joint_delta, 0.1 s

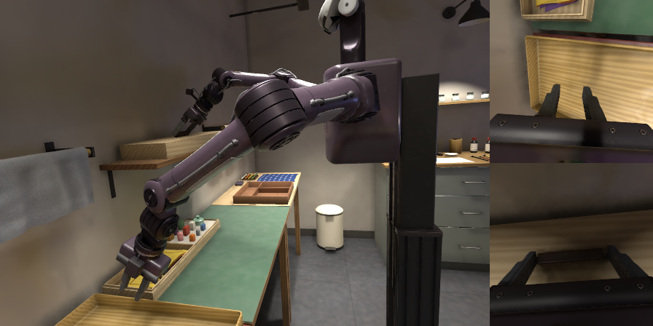R joints 116 31 -105 81 -61 -14 -41, 723 -149 475, 74 0 -67, 0 -100 -1, 110. L joints 83 63 -114 81 -32 -9 17, 602 415 125, 49 0 -87, -87 0 -49, 34. Torso joints 804. Base. Camera 147 925 519, 27 -95 -17, -96 -26 -7

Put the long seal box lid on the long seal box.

R495500498499506497498500 L500500500499500500500500
